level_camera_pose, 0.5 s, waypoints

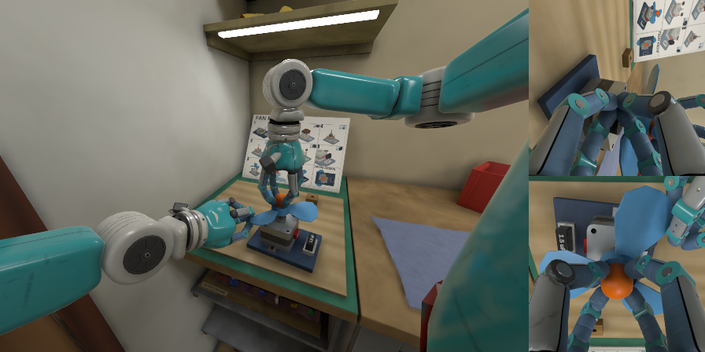R 36 197 326, 0 100 0, -41 0 91, 23, tips 0 -18 122, 18 0 123, 0 19 122, -18 0 123. L -38 240 319, 56 36 74, -41 -65 63, 3, tips 0 8 122, 7 0 122, 0 -8 123, -7 0 122. Base. Head -44 24. Camera 1232, 0 41 91, 100 0 0
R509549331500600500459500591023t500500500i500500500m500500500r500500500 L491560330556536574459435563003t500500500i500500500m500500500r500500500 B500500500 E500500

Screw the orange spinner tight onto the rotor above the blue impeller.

R509550332501600500560499580008t500512494i481500491m500482490r519500491 L491560330556537574459435563000t500498499i497500498m500504498r503500498
